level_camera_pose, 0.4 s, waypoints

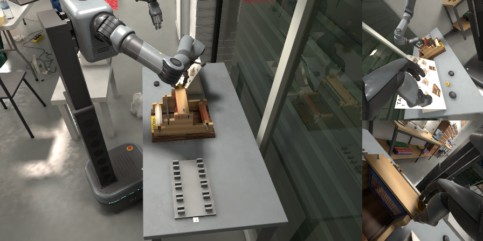R -8 896 1197, 0 100 1, -92 0 -39, 35, tips 17 21 123, 26 72 125, 6 72 124, -13 40 67. L -161 769 1668, 10 99 -3, -39 7 92, 52, tips 17 -12 124, 27 -81 125, 6 -81 125, -13 -40 66. Base. Camera 1105, 0 70 71, 100 0 0
R498724549500600501408500461035t500500500i500500500m500500500r500500500 L460692667510599497461507592052t500500500i500500500m500500500r500500500 B500500500

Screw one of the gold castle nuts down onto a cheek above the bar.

R498724549500600500471500404026t500505500i500495500m500495500r500500499 L460692667511599496461508592052r500500499
